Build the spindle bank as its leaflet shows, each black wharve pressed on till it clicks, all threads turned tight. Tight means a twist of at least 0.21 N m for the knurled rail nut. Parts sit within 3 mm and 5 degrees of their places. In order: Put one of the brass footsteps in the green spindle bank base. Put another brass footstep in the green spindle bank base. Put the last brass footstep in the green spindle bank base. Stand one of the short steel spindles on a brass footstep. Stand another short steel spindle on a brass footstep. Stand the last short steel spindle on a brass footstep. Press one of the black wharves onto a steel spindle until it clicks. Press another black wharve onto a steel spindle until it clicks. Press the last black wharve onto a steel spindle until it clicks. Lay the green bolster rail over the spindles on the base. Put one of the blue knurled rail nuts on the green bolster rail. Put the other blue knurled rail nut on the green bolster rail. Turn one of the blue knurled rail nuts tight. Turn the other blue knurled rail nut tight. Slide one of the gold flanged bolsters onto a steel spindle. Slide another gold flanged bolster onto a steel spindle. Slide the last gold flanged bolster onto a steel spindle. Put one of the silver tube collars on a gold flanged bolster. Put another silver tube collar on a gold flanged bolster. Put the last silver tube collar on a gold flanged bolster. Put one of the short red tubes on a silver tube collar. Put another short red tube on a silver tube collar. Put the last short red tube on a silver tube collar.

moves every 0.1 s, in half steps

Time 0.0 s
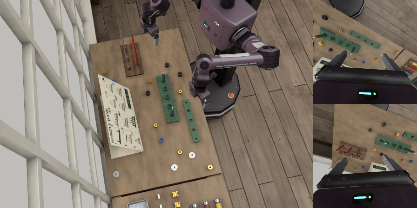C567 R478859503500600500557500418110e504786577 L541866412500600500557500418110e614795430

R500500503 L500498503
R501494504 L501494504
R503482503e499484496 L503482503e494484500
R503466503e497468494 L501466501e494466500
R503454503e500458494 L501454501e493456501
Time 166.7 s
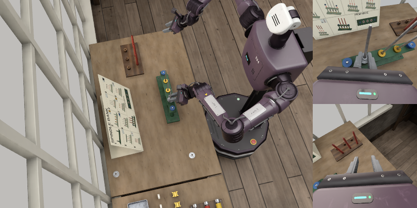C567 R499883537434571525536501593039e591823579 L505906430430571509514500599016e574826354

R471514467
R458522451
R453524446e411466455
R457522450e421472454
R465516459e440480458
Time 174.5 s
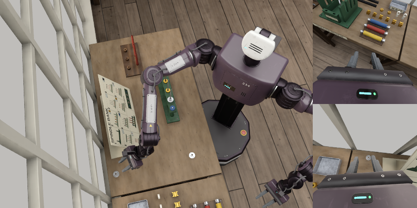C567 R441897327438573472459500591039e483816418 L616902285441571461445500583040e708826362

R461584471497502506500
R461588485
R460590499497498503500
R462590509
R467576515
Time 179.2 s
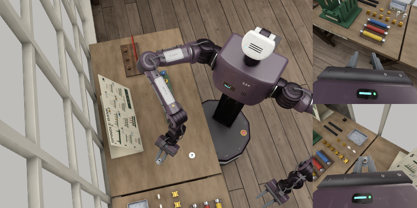C567 R492882333460571442417500556016e479804430 L616901285441571461445500583040e708826362

R587442538500482500500e507464510
R589444536500482500500
R587446532500482500500
R570454526500484500500
R551466520500488500500
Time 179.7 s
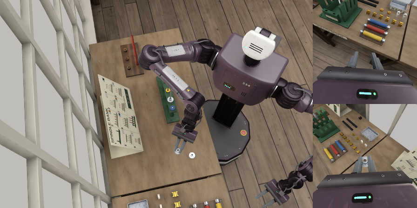C567 R515867342470571436409499542016e481795432 L616901285441571461445500583040e708826362

R531478515499494499500
R518488510499496499500
R508494506
hold
hold
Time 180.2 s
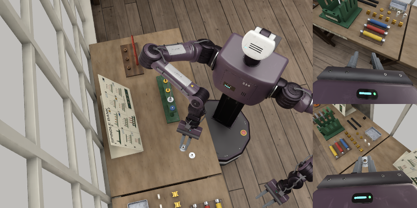C567 R520864344473571435408500538016e482793432 L616901285441571461445500583040e708826362

hold
hold
hold
R499500501
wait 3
B499500497
B495499489
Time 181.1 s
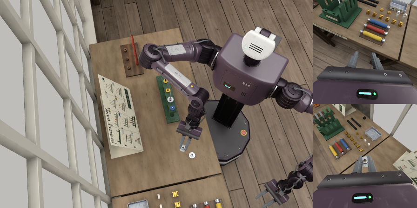C567 R519864344473571435408500539016e482793432 L616902285441571461445500584040e708826362

B491499478
B486498467
B481497456
B477497447
B474497439
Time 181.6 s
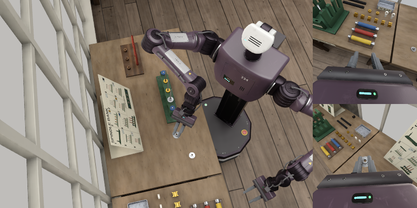C567 R510864364464571439414500551016e486793457 L598901293436571470457500590040e700826356

B471497433
B469497428
B468497424
B467496423
B467496423
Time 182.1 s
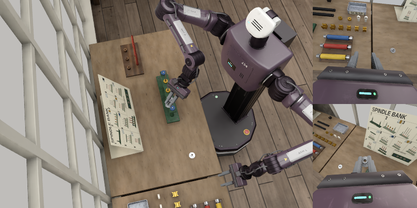C567 R502864407449571451431500573016e503793503 L566901315431571489484500599040e681826347

B468497425
B470497429
B472497435
B475497442
B479498450
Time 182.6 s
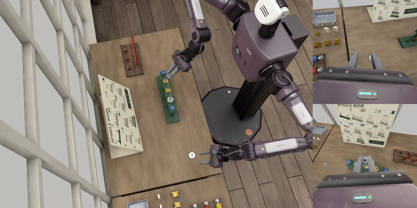C567 R504864449438571466453500588016e531793541 L542901343430571507510500600040e662826344

B483498460
B488498471
B492498482
B497499492
hold
